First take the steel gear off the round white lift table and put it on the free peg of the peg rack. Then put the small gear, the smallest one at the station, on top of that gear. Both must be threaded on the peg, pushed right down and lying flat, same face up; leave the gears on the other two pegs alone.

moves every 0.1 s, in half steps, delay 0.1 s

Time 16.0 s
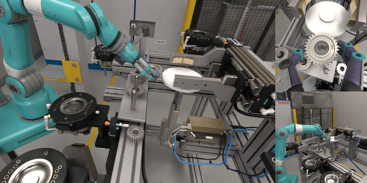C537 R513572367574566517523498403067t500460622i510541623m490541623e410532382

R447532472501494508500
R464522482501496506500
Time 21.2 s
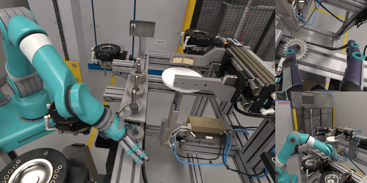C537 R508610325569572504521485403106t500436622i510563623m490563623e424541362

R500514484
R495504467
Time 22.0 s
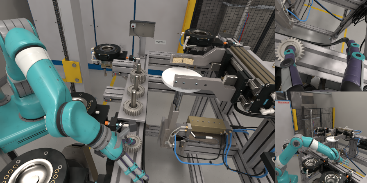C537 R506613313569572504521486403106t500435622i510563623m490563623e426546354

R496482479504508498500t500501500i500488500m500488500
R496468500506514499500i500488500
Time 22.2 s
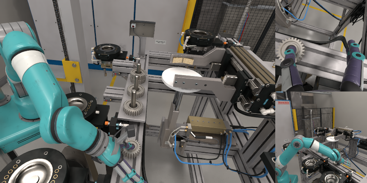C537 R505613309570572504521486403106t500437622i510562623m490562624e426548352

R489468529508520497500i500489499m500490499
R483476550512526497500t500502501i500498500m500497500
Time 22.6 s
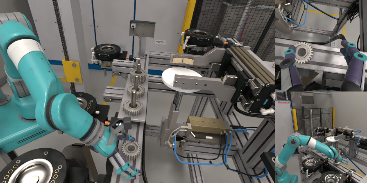C537 R503607315571570498503493400097t500438622i510549623m490549623e420540362

R481494550510520499500t500509499
R488494533508512499500t500509498i500497499m500497499
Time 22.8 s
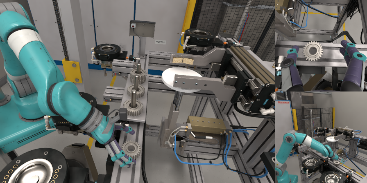C537 R500606321572569494494498400089t500444624i510546624m490547624e417537367

R494498515504506500500t500511500i500500499m500501500
R497500506t500513501i500488500m500489500
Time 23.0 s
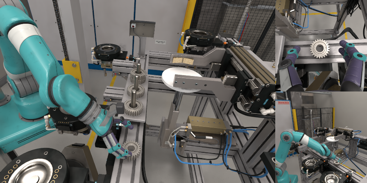C537 R499605324572569493490500401081t500450623i510545623m490545623e415536369

Rt500500499i500499500m500498500
Rt500500499i500499500m500500499
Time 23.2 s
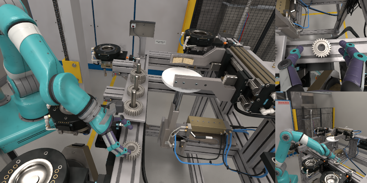C537 R499605325572569492489500401075t500455623i510543623m490544624e415536369

R502504500i500504500m500503500
R504520498m500502500
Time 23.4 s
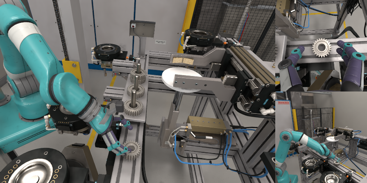C537 R499605325572569492490500401072t500455622i510541623m490542623e415536369

R508536499i500502500
R508544499
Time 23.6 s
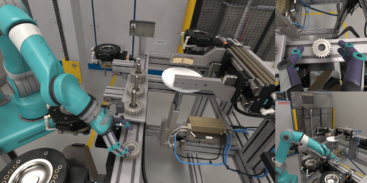C537 R500608325571570493490500401074t500455622i510543623m490544623e417537367

R508542499t500506500i500496500m500496500
R506534499500498498500t500513500i500488500m500488500
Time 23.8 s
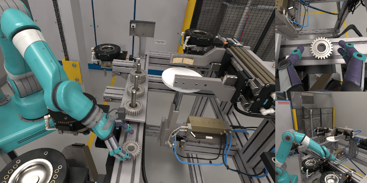C537 R500612324571570493490500401074t500455622i510543623m490544623e418538366

R504526500i500488500
R502514500500500500500i500494500m500490500
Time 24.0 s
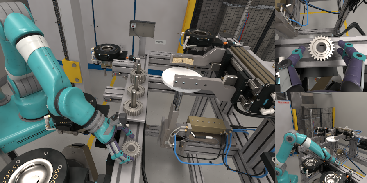C537 R501616324572569493491500400060t500463622i510537623m490537623e421539364

Rt500493500i500499500m500500499
Rt500506500i500491499m500491499
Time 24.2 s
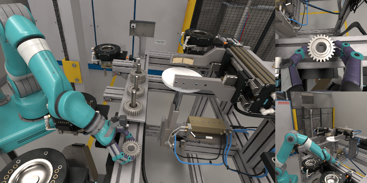C537 R501617324572569493491500400057t500464622i510535623m490535623e421539364

Rt500520496i500481497m500482497
Rt500531492i500474494m500474495
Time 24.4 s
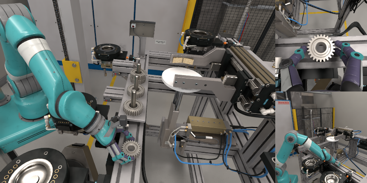C537 R501617324572569493491499400058t500462622i510534623m490535623e421539364

Rm500476495
Rt500532490i500471492m500471493
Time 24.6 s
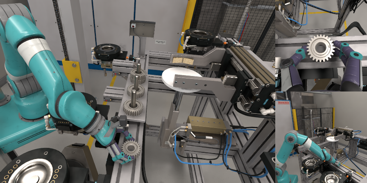C537 R501617324572569493490499400053t500465622i510532623m490533622e421539364

R502498504
R503476512502496500500
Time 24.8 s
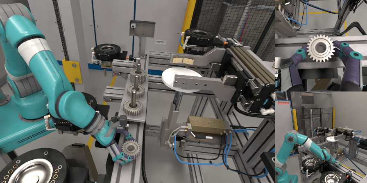C537 R501617324572569493490499400053t500465622i510532623m490532622e421539364

R502446522502492500500m500472493
R501420532502488500500
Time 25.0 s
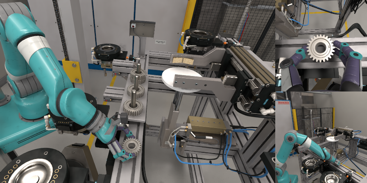C537 R502614326572569494492500400053t500465622i510532623m490532623e420539365

R500406538502486500500
R501404546500484500500
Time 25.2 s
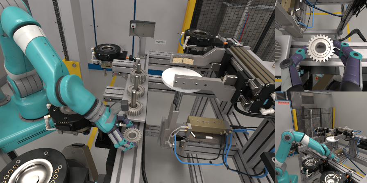C537 R502605330572569498497500400053t500465622i510532623m490532623e417537368

R498408556500482500500
R495416566502480498500
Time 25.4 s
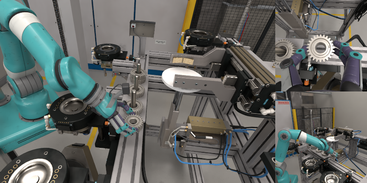C537 R502593337572570504505500400053t500465622i510532623m490532623e412534374

R494424572502480498500
R495442582500482500500
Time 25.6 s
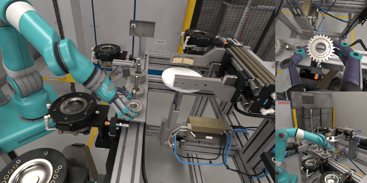C537 R501585345572569509512501401053t500465622i510532623m490532623e409532378

R495462588500484500500
R496484576
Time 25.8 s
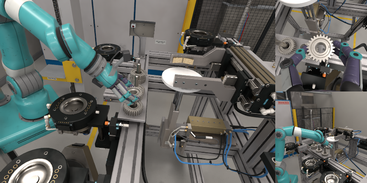C537 R501581352571569512516500401053t500465622i510532623m490532623e407532379

R497500552
R499504528502498500500
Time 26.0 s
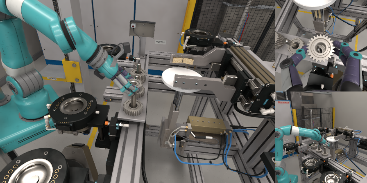C537 R501580359571569514519500402053t500465622i510532623m490532623e404531382

hold
hold
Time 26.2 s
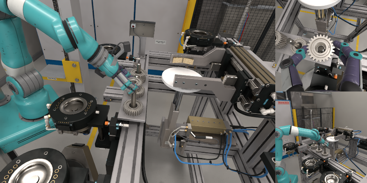C537 R501581361571569514519501402053t500465622i510532623m490532623e403531384

hold
R502510500498500502500
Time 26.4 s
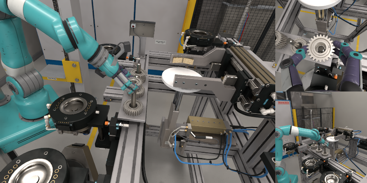C537 R501581361571569515519501402053t500465622i510532623m490532623e403531383

R506522501495500506500
R506526501
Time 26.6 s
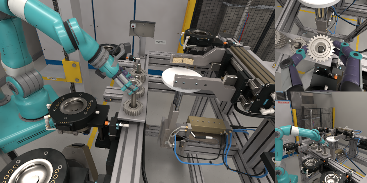C537 R501582361570570514519500402053t500465622i510532623m490532623e404531383

R502528500
R498532500
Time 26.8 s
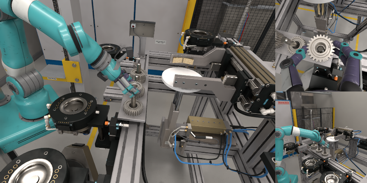C537 R502586361569571513519499402053t500465622i510532623m490532623e405531383

R498538500
R500540500
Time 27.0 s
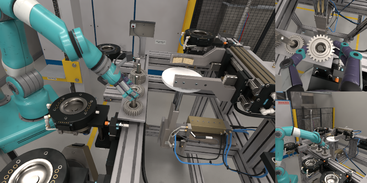C537 R502589361569571513519499402053t500465622i510532623m490532623e406531382

R500540500
R498536502
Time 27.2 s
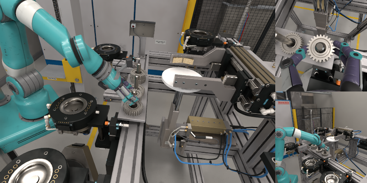C537 R502595361569571513519500402053t500465622i510532623m490532623e408532381

R498532502
R498524500
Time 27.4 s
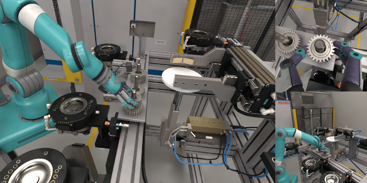C537 R502599362569571513519499402053t500465622i510532623m490532623e409532381

R500516500
hold
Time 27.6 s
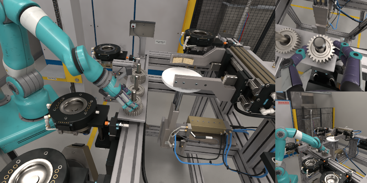C537 R502600361569571513519499402053t500465622i510532623m490532623e409532381

hold
R498500500
hold
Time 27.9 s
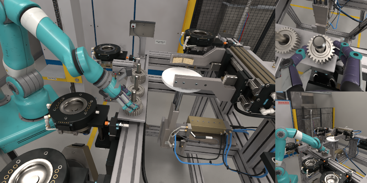C537 R502601362569571513519499402053t500465622i510532623m490532623e410532381

hold
R500500500t500525494i500478495m500479495
Rt500509499i500492499m500493499
Rt500499500i500501500m500501500
Rt500498500i500502500m500502500
Rt500498500i500503500m500503500
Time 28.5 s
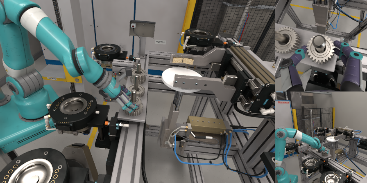C537 R502601362569571513519499402059t500462622i510535623m490535623e410532381

hold
R500498500t500496500i500505500m500505500
R494486497t500488500i500513500m500513500
R484470496t500489500i500513500m500513500
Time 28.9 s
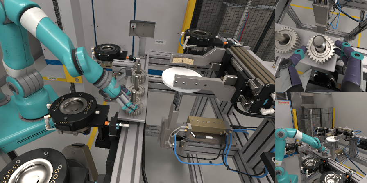C537 R502601362569571513519500402063t500460622i510537623m490537623e409532381

R476454495
R470442495m500504500
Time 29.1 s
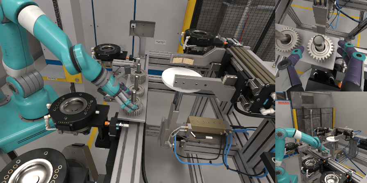C537 R499597361569571513519499402080t500452622i510546623m490546623e405531382

R467432492
R465430492
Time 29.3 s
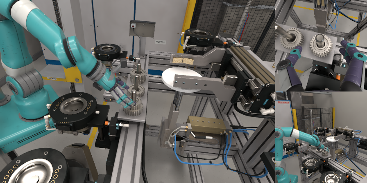C537 R497592361569571513519499402083t500451622i510548623m490548623e403531383

R471442493
R480458496
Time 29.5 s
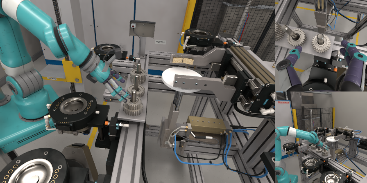C537 R493584360569571513519499402084t500450622i510548623m490549623e399530386

R492478497
R498494500
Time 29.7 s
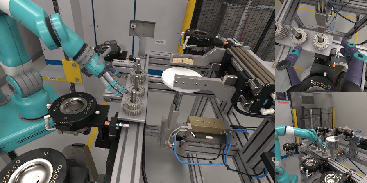C537 R491579359569571513519499402084t500450622i510548623m490549623e396530387

hold
hold
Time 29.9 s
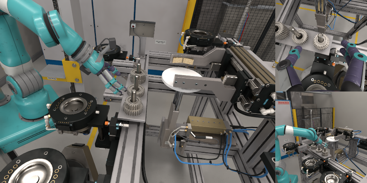C537 R490578359569571513519499402084t500450622i510548623m490549623e396530387

hold
hold
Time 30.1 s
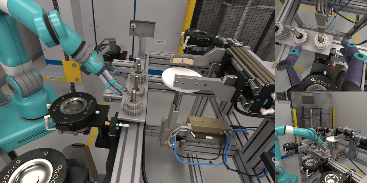C537 R490578359569571513519499402084t500450622i510548623m490549623e396530387

hold
hold
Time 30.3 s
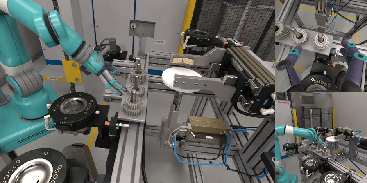C537 R490578359569571513519499402084t500450622i510548623m490549623e396530387

hold
hold
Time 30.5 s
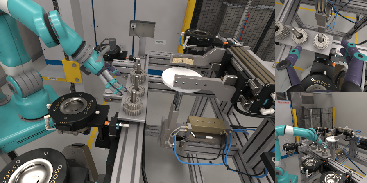C537 R490579359569571513519499402084t500450622i510548623m490549623e396530387

done
